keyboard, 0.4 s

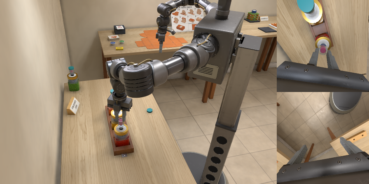R 184 741 1676, 0 100 0, -14 0 -99, 110. L -79 775 893, 0 100 0, 95 0 -31, 27. Base. Camera 1832, 1 57 82, 100 -1 0

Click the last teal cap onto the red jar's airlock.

L> d5 r23 w8 z3
